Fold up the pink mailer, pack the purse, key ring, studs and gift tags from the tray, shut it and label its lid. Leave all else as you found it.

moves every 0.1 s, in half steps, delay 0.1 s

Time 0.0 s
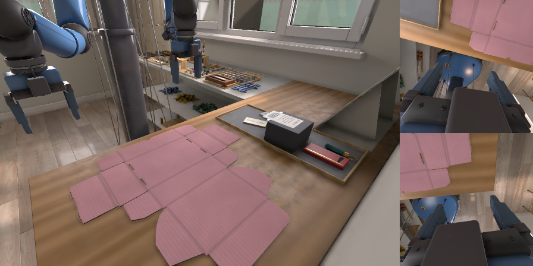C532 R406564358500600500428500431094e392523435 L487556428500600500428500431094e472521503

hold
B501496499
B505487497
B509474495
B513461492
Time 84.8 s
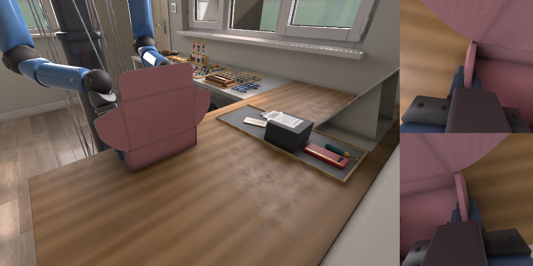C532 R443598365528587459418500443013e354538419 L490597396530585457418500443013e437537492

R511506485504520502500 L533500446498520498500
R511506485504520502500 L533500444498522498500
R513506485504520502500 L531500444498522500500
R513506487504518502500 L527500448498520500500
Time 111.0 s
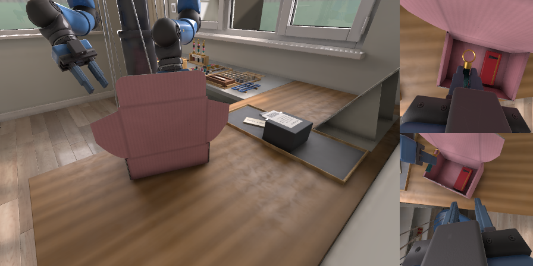C532 R427550386554578470442510419034e383508482 L481571379514593467407501463015e488512479

L409528454500506502500
L430548464500506502500
L461578480
L486588493
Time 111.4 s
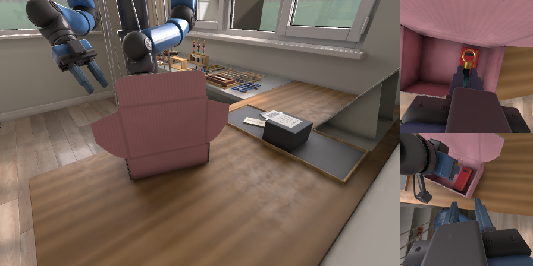C532 R426550385554578470442510419034e383508482 L463583370512593466405501467015e481509464

L498572498
L502550500
L502532502
L502520502500500500511
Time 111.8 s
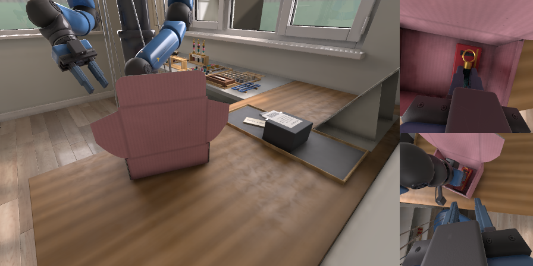C532 R427550385554578470442510419034e383508482 L462595370512593466405500468015e479507459

hold
hold
hold
hold
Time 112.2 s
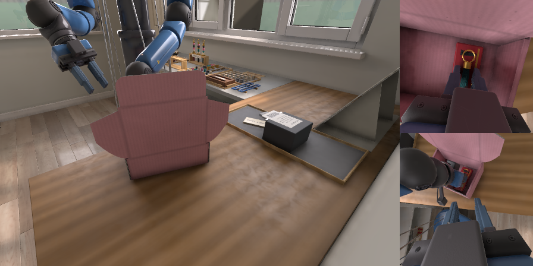C532 R427550385554578470442510419034e383508482 L463596370512593466405500468026e479507459

hold
L500456500
L504414502500498500503
L519410511502492502500
L541430524502482504509
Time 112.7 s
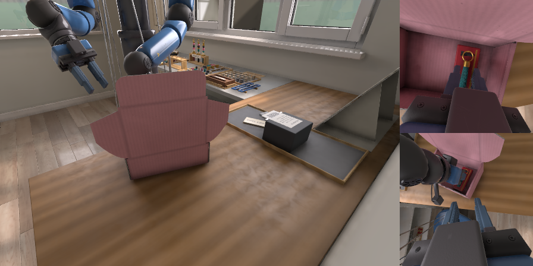C532 R427550385554578470442510419034e383508482 L463585371512593466406500466026e482509465

L566460540502472506500
L585488551504466508514
R502500500 L591500554504462508500
L591500556504460506505
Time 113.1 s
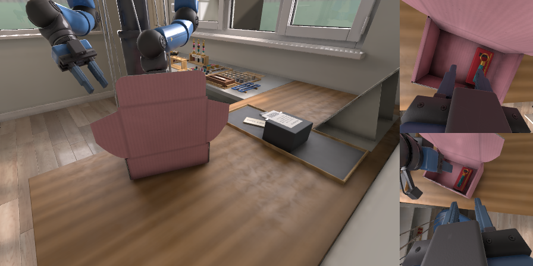C532 R427550385554578470442510419034e383508482 L479577380513595471416496447041e487512476

L589500555506462506500
L589502555504462508506
L589502553504462508500
L587500553504462508506
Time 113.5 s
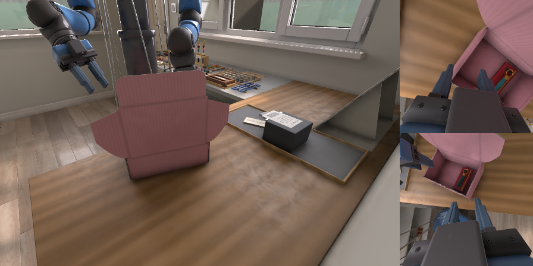C532 R427550385554578470442510419034e383508482 L499578392515596478435493424052e489513485

L587500553504462506500
L589500555504462506505
L589500553504462508500
L589500555506462508506
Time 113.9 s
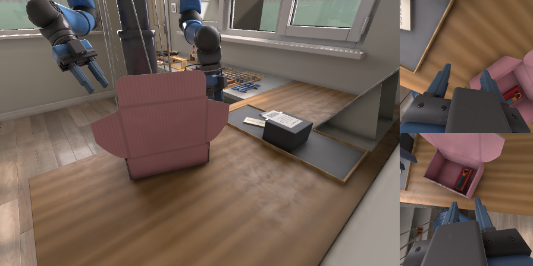C532 R427550386554578470442510419034e383508482 L518578404514598485460491409063e488513490

L587502555506462506500
L587502553504462506506
L587500553504462508500
L589500553506462508506
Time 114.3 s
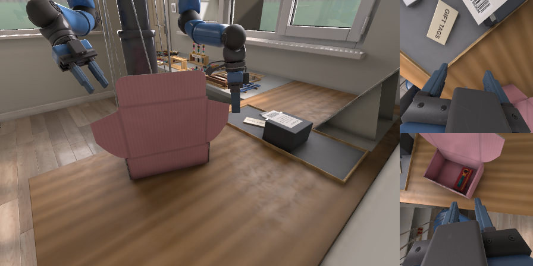C532 R427550386554578470442510419034e383508482 L535578415511599490485492401075e488513489

L589500551506462506500
L587500551506462506505
L589500553504462508500
L589500553504462508506
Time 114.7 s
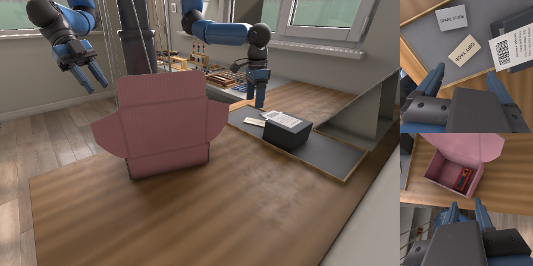C532 R427550385554578470442510419034e383508482 L556578428505600497519496402086e495512483

L587500551506462506500
L581500549506464506500
L550498531504478504500
L517498509
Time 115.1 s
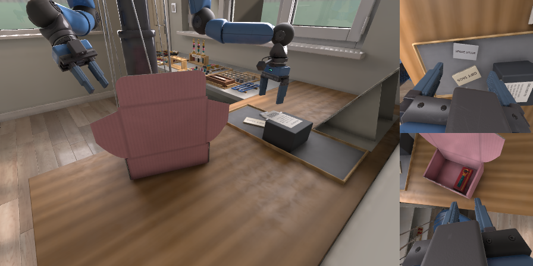C532 R427550386554578470442510419034e383508482 L574578439500600500545500411092e506511478

hold
hold
hold
hold
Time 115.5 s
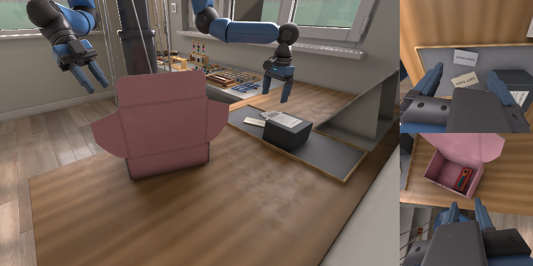C532 R427550385554578470442510419034e383508482 L575578440500600501546501411092e506511478

L500526498500500500496
L500552498500500500493
L500560498
L502558498500500500492
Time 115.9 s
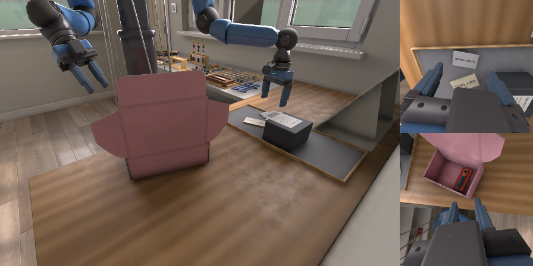C532 R427550386554578470442510419034e383508482 L575586439500600501546501411092e508510477

L500558498
L500556498
L500542500
L500526500
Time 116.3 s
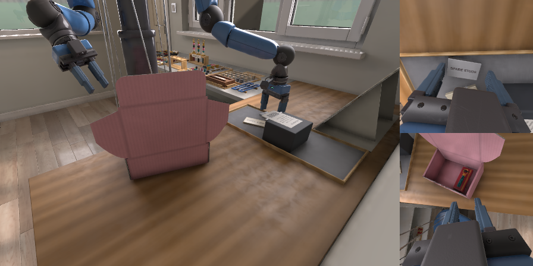C532 R427550385554578470442510419034e383508482 L575599439499600501546501411084e512509475

hold
hold
L500500502498500500481
hold
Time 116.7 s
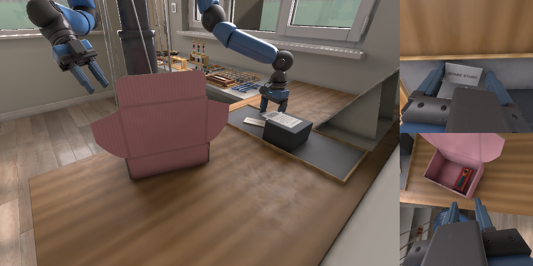C532 R427550386554578470442510419034e383508482 L575601439500600501546501411084e512509475

L500500500500500500500
hold
hold
hold
